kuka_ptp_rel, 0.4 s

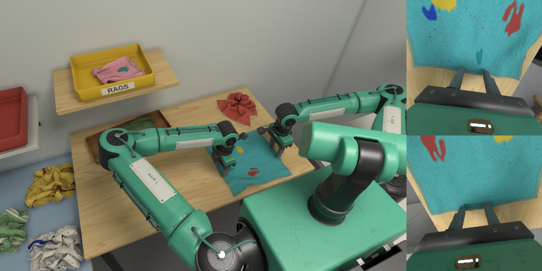R joints 93 53 -101 127 87 -83 -16, 452 -210 26, 0 0 -100, 100 0 0, 46. L joints 99 25 -106 117 92 -76 2, 455 41 25, 0 1 -100, -100 0 0, 46. Torso joints 614. Base. Camera -93 360 921, 62 -26 -74, -39 -92 1

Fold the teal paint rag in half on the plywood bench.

R: PTP_REL {A1 -0.49, A2 -0.29, A3 -0.19, A4 -0.84, A5 -0.47, A6 0.36, A7 -0.48}
L: PTP_REL {A1 -0.28, A2 -0.09, A3 -0.34, A4 -0.46, A5 -0.32, A6 0.30, A7 -0.33}
